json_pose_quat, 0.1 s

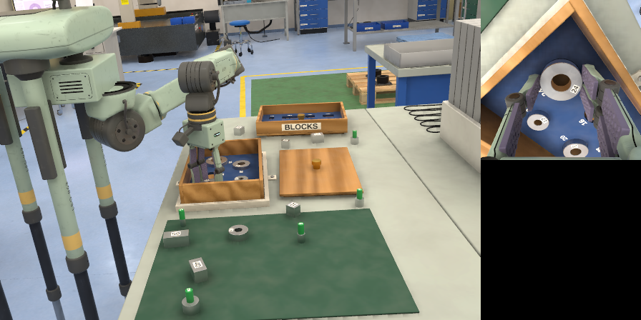R 468 -142 895, 0 0 -100, -76 64 0, 51. Base. Camera 604 -1160 1357, -5 92 -38, 100 3 -8
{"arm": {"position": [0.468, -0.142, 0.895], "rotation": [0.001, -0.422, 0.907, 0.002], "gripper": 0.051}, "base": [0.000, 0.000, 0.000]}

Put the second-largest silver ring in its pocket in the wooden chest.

{"arm": {"position": [0.468, -0.142, 0.891], "gripper": 0.041}}
